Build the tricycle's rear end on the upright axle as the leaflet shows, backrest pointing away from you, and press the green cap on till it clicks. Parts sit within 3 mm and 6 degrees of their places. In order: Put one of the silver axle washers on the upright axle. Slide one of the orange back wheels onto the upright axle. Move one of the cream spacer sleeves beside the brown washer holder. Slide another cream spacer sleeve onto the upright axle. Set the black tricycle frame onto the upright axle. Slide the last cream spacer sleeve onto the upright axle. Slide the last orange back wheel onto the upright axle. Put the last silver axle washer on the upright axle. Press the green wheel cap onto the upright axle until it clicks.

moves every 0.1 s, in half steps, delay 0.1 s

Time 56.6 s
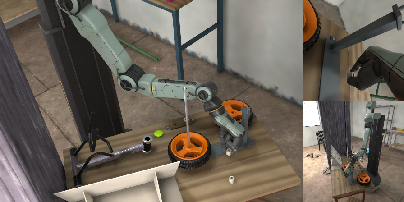C541 R542804514479592467590505457004t520540649i522572651m508554576r486551567e449752578

R447494598499520503500
R452492602498516501500
R453490603497516499500
R451494600499516498500
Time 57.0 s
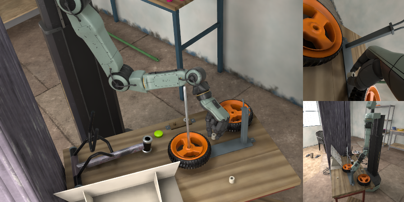C541 R530802536475592469583504445004t520540649i522572651m508554576r486552567e436759590

R452500595501514497500
R458516574501512495500
R470534551501508497500
R483540529502506499500
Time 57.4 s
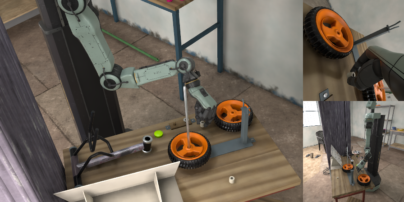C541 R520804555476593471578500437004t520540649i522572651m508554576r486552567e424762597

R494536513
R498522504t502510497i501489497
R500508500t502507498i501492498
Rt501505499i500494499m500500502r500500502
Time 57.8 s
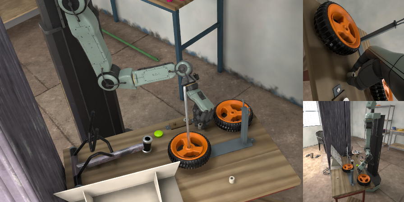C541 R519810558476593472576500436004t520540649i521573651m508554576r486552567e421763598

Rm500499503r500499503
Ri501494499m500500502
Rt500503499i500497499m500500499r500500499
Rt500501500i500500499
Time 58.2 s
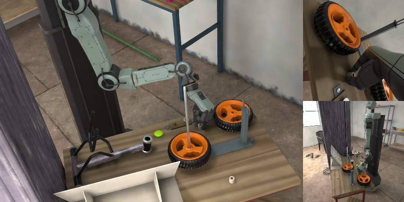C541 R519810557476593472577500436004t520539649i521573651m508554578r486551570e421763598

Rt500499500i500501500r500501498
Ri500501500
Rt500499500i500501500
Rt500498500i500502500
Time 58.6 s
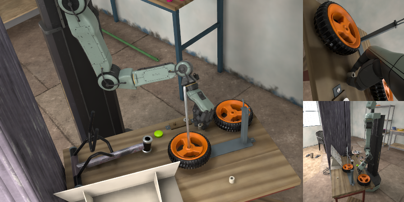C541 R519810557476593472577500436007t520538649i521575651m508554577r486552568e421763598

Rt500495499i499506499m500500502r500499502
Rt500492499i499507499r500498506
Ri499506500m500499509r500497508
Ri500503500m500500506r500498508
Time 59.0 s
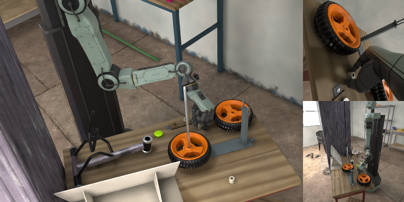C541 R519810558476593472577500436016t520532648i520581650m508554579r486550572e421763598

Ri500501500m500500503r500499506
Rm500500503
R498486501m500500503r500500502
R500464500t500500501
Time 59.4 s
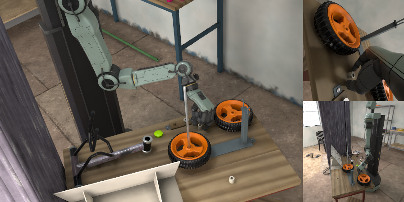C541 R519810558476593472576500436019t520530648i520583650m508553585r486548579e421763598

R505446504m499500503
R509434511
R509450511
R506480506m500500501
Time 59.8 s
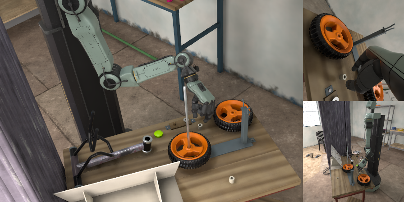C541 R520798559477593472577500436019t520530649i520583650m508553588r486548580e423763598

hold
hold
R509498476494496501500
R521494450488494503500
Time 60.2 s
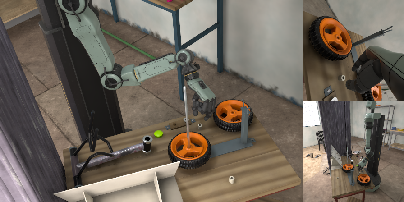C541 R520797559476593471577500436019t520530649i520583650m508552589r486548580e425762598

R533484431485494502500
R541472417484494500500
R542464407483496499500
R543458401479496496500
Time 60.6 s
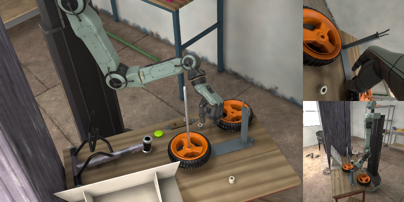C541 R528792542476588460580494440019t520530649i520583650m508552589r486548580e431761595

R541456398479496496500
R536462394479496501500
R530482391479492508500
R524504389478488513500
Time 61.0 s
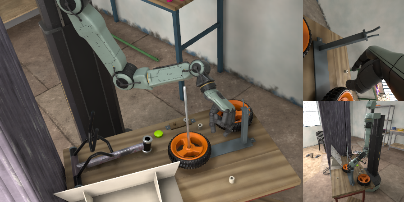C541 R536783518476581446582487444019t520530649i520583650m508552589r486548580e441757589

R522526393477482521500
R523542402477476528500
R521550415479476527500
R520552429483478522500
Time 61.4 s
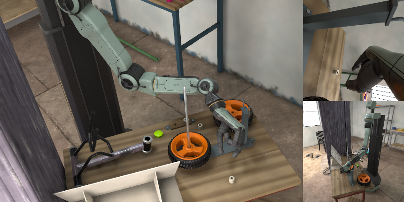C541 R541789494471566431590495457019t520530649i520583650m508552589r486548580e449752580

R512552455490486511500
R504548479495492503500
R499530494
hold
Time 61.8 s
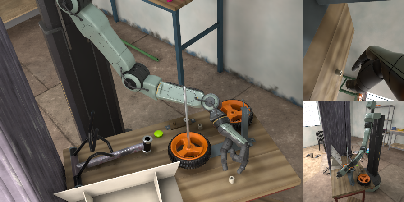C541 R543800485471559424594501465019t520530649i520583650m508552589r486548580e454749575

hold
R500502500
hold
R500502500
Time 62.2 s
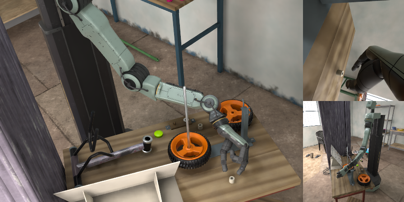C541 R543800485472559424594500466019t520530649i520583650m508552589r486548580e454749575

R501514497
R500528496
R499536494
R497538495
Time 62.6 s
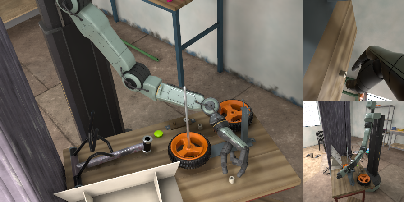C541 R543804484472559424594500466019t520530649i520583650m508552589r486548580e455748574

R500532496
R500526496
R499514498
hold
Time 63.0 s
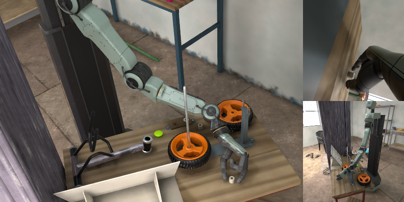C541 R543811483472559424594500466019t520530649i520583650m508552589r486548580e457746572

hold
Rt499505500i500495500
Rt499506500i500494500
Rt500506500i501494500
Rt500506500i501493500
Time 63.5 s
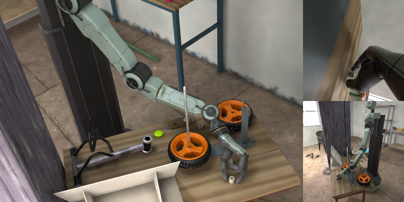C541 R543811483472559424594500466013t519533649i520580650m508552589r486548580e457746572

Rt500506500i500494500
Rt500506500i500494500
Rt500503499i500497499
Rt501506498i501493498m500500499r500500499
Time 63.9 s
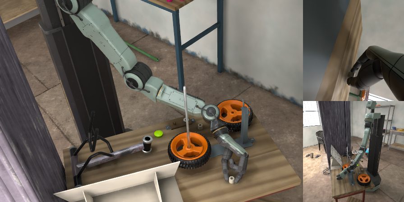C541 R543811483472559424594500466005t519539650i521574651m508553589r486548580e457746572

Rt501510497i502490497m500500496r500500496
Rt502511497i502490497
Rt502512497i502489497m500500496r500500496
Rm500500496r500500497
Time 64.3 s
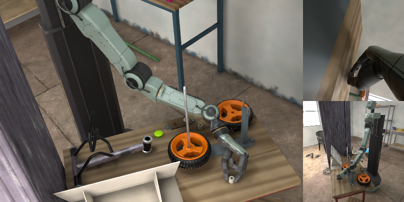C541 R543811483472559424594500466004t519539649i522572650m508553586r486548576e457746572

Rm500500496r500500497
Rm500500496r500501497
hold
R500496500m500500496r500501497
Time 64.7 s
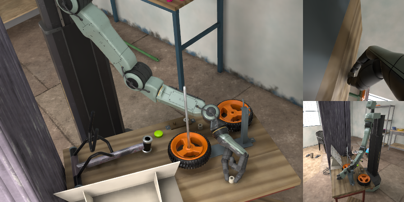C541 R543811483472559424594500466004t519539649i522572650m508553581r486549572e457746572

R500490500
R499488498m500500497r500501497
Rm500501498
R500498500
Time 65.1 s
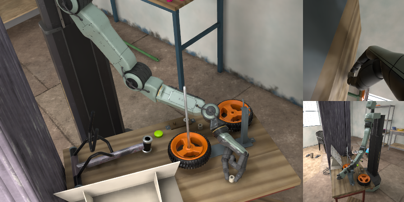C541 R543810483472559424594500466004t519539649i522572650m508553577r486550569e456747573

Rr500501499
hold
R498486504
R492462510500502500500
R486438515498504501500
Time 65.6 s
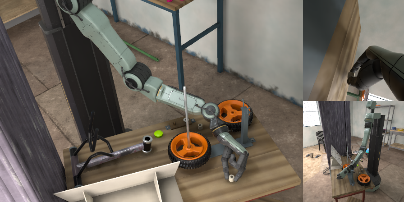C541 R542808484472559424594500466004t519539649i522572650m508554576r486551568e455747573

R482420520497506502500
R480408524497506502500
R476398526498506501500
R474392527498504501500
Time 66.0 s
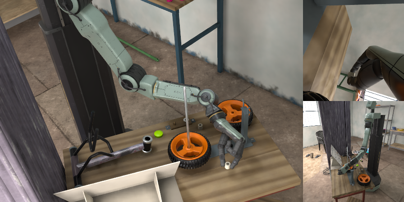C541 R539791488470557424593500463004t519539649i522572650m508554576r486551567e449752578

R473386528
R472386531498504504500
R475384532
R476384531499502503500
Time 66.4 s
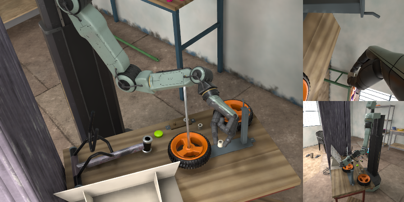C541 R533766495469557424592500462004t519539649i522572650m508554576r486551567e446754581

R474382530
R469382530502502503500
R465384531
R459388529501500502500
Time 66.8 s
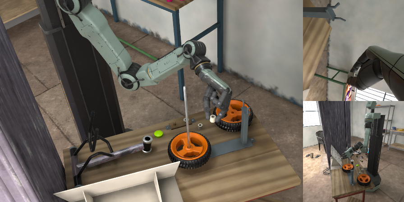C541 R527741502468556424593501462004t519539649i522572650m508554576r486551567e450752581

R450392530t503512497
R443398530503500501500
R439414530503498498500
R440438529503498498500
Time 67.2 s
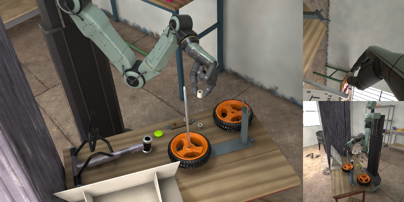C541 R516717509470557424593501464004t520539649i522572651m508554576r486551567e456749580

R451478523
R467506515502500499500
R485510507
hold
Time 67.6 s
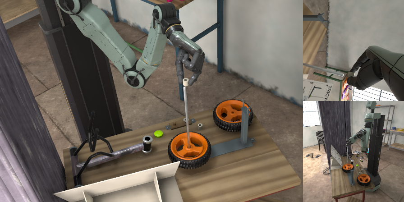C541 R506711515473559424594500466004t520539649i522572651m508554576r486551567e455749580

hold
hold
R497504507497500499500
R495508510495500496500
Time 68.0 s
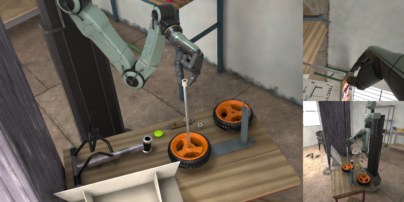C541 R505711515473559424594500466004t520539649i522572651m508554576r486551567e455750580

R495510508
R499508503
R502508499
R502510499
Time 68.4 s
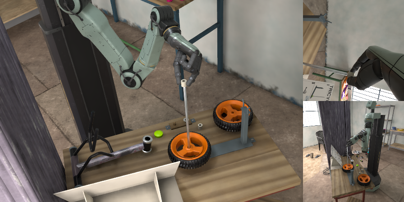C541 R505713516474558423594497466004t520539649i522572651m508554576r486551567e452752582

R500510500
R498508501
R498508501
R500508500
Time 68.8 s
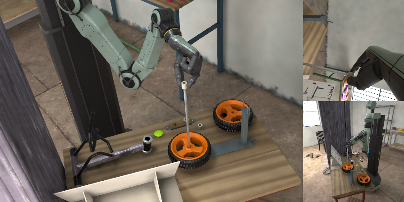C541 R505715516474558423594497466004t520540649i522572651m508554576r486551567e450753583

R500508500
R500508500
hold
hold
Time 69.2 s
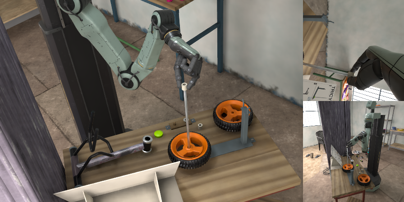C541 R505717516474558423594497466004t520540649i522572651m508554576r486551567e448754583

R500500500
hold
R500504500
R500520500
R500542500
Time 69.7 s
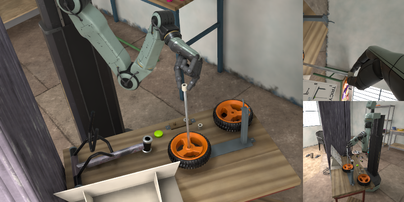C541 R505718516474558423594497466004t520539649i522572651m508554576r486551567e448754584

R500564500
R498582501
R498596501
R500604500
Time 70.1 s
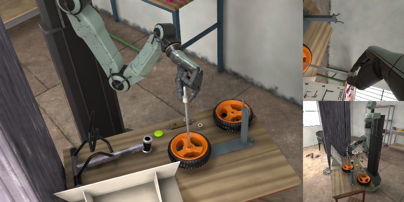C541 R505733516473558423594498466004t520540649i522572651m508554576r486551567e437759588

R500608500
R498610501
R499610503
R501608502
